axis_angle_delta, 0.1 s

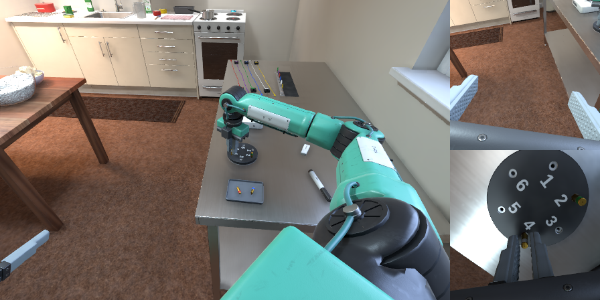R 565 -546 42, 0 0 -100, -100 -9 0, 14. L 535 53 233, 58 -72 -38, -82 -50 -29, 110. Camera 115 -62 586, 55 -54 -64, -70 -71 0

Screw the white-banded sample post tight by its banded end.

right position: 0.0 0.0 0.0; rotation: 0.00 0.01 1.00 28.1
left position: 0.0 0.0 0.0; rotation: -0.71 -0.70 0.04 0.1
